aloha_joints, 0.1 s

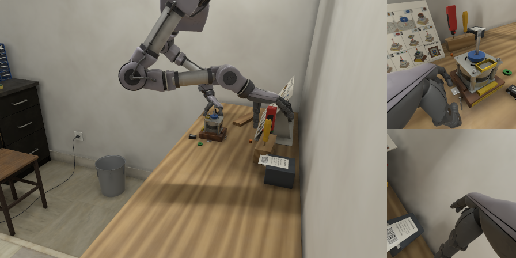R joints -40 8 138 0 -40 0, 323 -291 287, 35 -8 -93, 93 13 34, 96, tips 15 -12 123, 26 105 124, 5 106 125, -16 106 122, -40 102 103. L joints -42 24 103 68 -41 -40, 131 263 50, -22 -38 -90, -92 39 7, 23, tips 16 -20 109, 23 -73 110, 5 -44 74, -11 -40 66, -27 -38 59. Torso joints 698. Base. Camera 88 -1221 658, -4 91 -41, 100 5 3
[-0.738, 0.412, 1.796, 1.192, -0.720, -0.692, 0.24, 0.016, -0.020, 0.109, 0.023, -0.073, 0.110, 0.005, -0.044, 0.074, -0.011, -0.040, 0.066, -0.027, -0.038, 0.059, -0.698, 0.147, 2.401, 0.000, -0.706, -0.004, 1.00, 0.015, -0.012, 0.123, 0.026, 0.105, 0.124, 0.005, 0.106, 0.125, -0.016, 0.106, 0.122, -0.040, 0.102, 0.103, 0.698, 0.000, 0.000, 0.000]

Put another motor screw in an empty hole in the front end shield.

[-0.726, 0.404, 1.771, 1.203, -0.720, -0.716, 0.24, 0.016, -0.020, 0.109, 0.023, -0.072, 0.110, 0.005, -0.044, 0.074, -0.011, -0.040, 0.066, -0.027, -0.037, 0.059, -0.699, 0.149, 2.402, -0.001, -0.706, -0.002, 1.00, 0.015, -0.012, 0.123, 0.026, 0.105, 0.124, 0.005, 0.106, 0.125, -0.016, 0.106, 0.122, -0.040, 0.102, 0.103, 0.698, 0.000, 0.000, 0.000]
